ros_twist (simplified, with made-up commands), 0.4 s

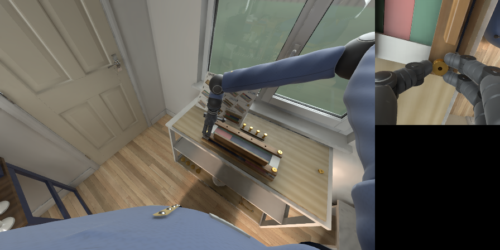R 675 -4 831, 0 1 -100, -97 23 0, 16, tips 0 -19 176, 15 19 178, -15 20 177. Base. Camera 133 14 1515, 63 15 -76, 23 -97 0

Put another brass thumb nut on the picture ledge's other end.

twist: {linear: {x: -0.003, y: -0.006, z: -0.002}, angular: {x: 0.01, y: 0.00, z: -1.86}}
gripper: {position: 0.000}
thumb: {thumb_x: 0.000, thumb_y: 0.014, thumb_z: -0.004}
index: {index_x: 0.000, index_y: -0.007, index_z: -0.003}
middle: {middle_x: 0.000, middle_y: -0.006, middle_z: -0.004}
cmd_vel: {linear: {x: 0.000, y: 0.000}, angular: {z: 0.000}}
